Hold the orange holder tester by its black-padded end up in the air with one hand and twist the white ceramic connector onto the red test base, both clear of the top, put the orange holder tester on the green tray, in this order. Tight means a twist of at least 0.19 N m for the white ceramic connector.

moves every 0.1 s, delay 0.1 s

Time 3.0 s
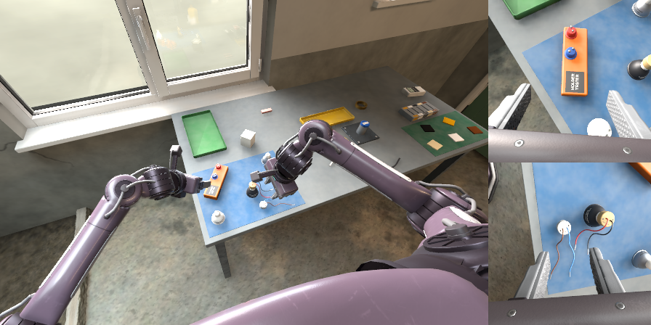C551 R525656346485597518464478591044e599596294 L464655355520580556596496472085e417610243

R494508506490514495500e480471539 L512504509494498504500
R494508506490513494500e475474535 L512504509493498504500
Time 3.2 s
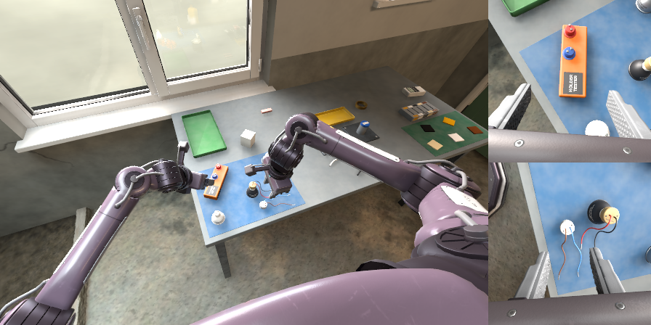C551 R524658348491599511474487596044e596589303 L466656357517583553596497473085e421609248

R495506505491511494500e475479528 L510504508494499503500
R496504503494509495500e479485520 L507503506496499503500
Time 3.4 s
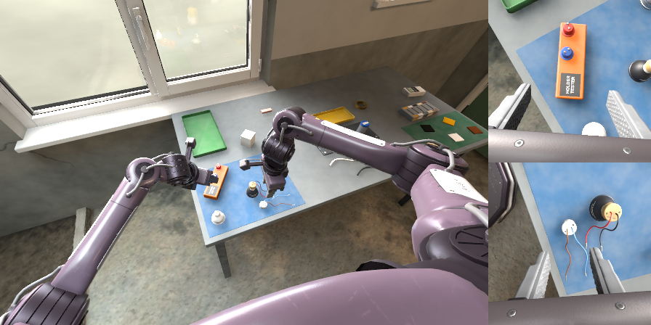C551 R523660349496600504483495598044e591583311 L469657359514587548597499474085e425608254

R497502501497505497500e486491512 L504501502498499502500
R498499499499502499500
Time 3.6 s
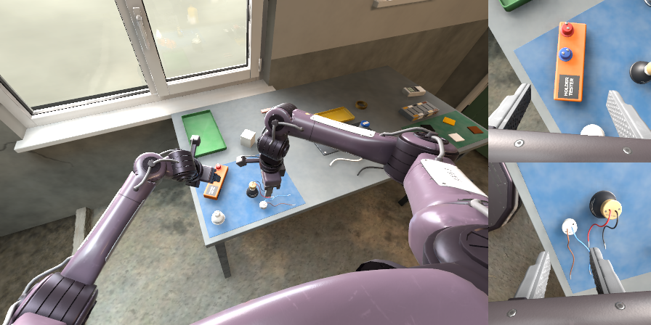C551 R523661350500600500489500599044e587579315 L471658361512588546597500475085e428607257

hold
hold
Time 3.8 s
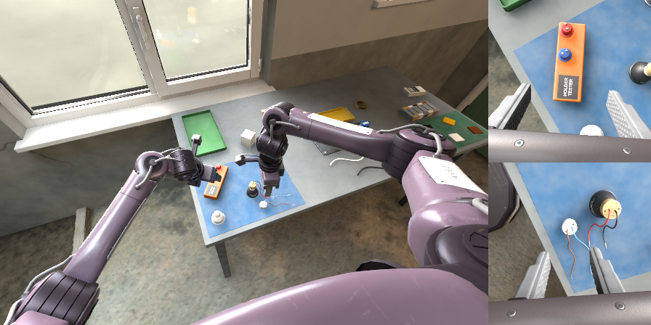C551 R522660350500600500490500600044e585578316 L471658361511588546597500475085e429606257

hold
hold
hold
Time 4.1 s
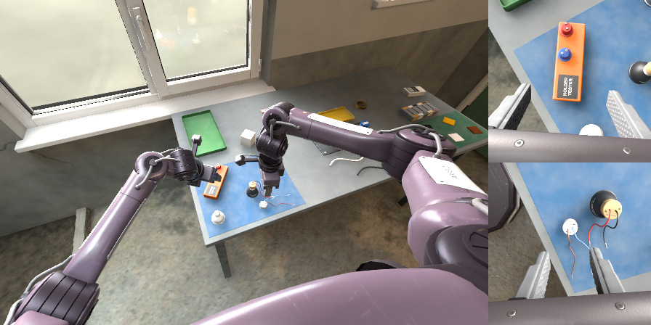C551 R522660350500600500490500599044e585578316 L471658361511588546597500475085e429606258

R499499498 L499498498
hold
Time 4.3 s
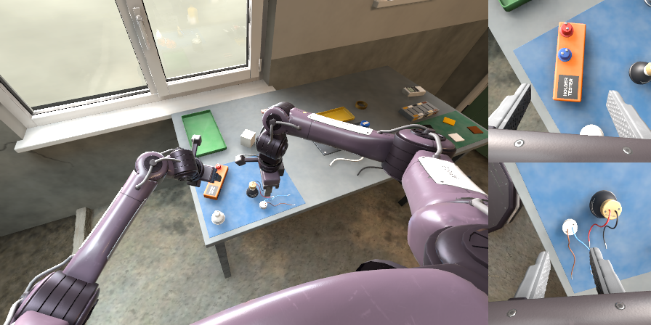C551 R522661350500600500490500599044e585578316 L471658361511588546597500475085e429606257

hold
hold
